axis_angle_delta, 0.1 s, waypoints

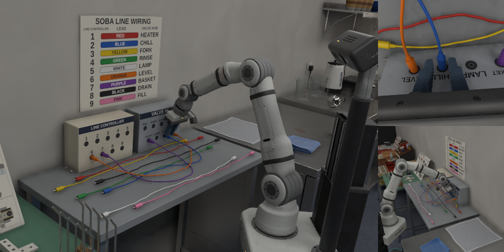R 468 -446 70, 31 -27 -91, 65 76 0, 22. Base. Camera 436 1271 681, -3 -95 -32, -100 0 9

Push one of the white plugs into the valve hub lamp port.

position: -2.4 1.1 2.0; rotation: 0.00 0.00 -1.00 5.5
base: 0.0 0.0 0.0
